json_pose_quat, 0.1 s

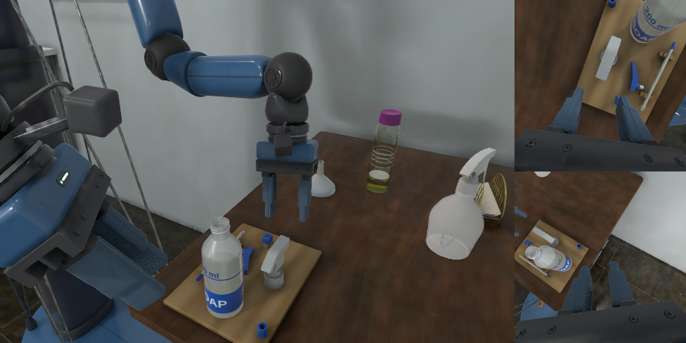R 528 -224 224, 44 37 -82, 64 -76 0, 27. L 528 80 110, 12 -19 -97, -98 -18 -9, 50. Base. Camera 721 -364 444, -44 77 -47, 87 49 0
{"right": {"position": [0.528, -0.224, 0.224], "rotation": [0.104, -0.896, -0.327, -0.281], "gripper": 0.027}, "left": {"position": [0.528, 0.080, 0.110], "rotation": [0.032, 0.760, -0.640, 0.108], "gripper": 0.050}, "base": [0.000, 0.000, 0.000]}

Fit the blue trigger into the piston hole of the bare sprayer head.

{"right": {"rotation": [0.105, -0.896, -0.327, -0.281]}, "left": {"position": [0.535, 0.035, 0.110], "rotation": [0.013, 0.724, -0.689, 0.037]}}
